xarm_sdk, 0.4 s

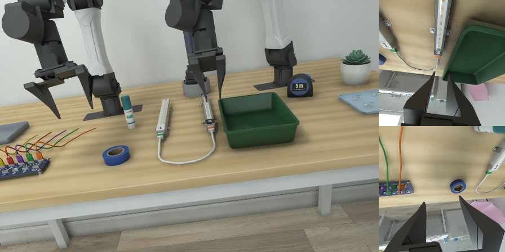R 338 -321 118, 36 15 -92, -19 98 8, 75. L 331 12 89, 53 -5 -85, 13 99 3, 30. Camera 1000 -76 317, -91 3 -40, 9 99 -15
right.set_servo_cartesian([337.6, -321.4, 117.9, 175.2, 22.6, -170.7])
right.set_gripper_position(850)
left.set_servo_cartesian([331.0, 12.4, 89.3, 177.9, 32.1, 171.2])
left.set_gripper_position(339)

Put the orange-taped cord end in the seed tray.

left.set_servo_cartesian([332.9, -1.4, 81.6, 178.0, 29.7, 171.4])
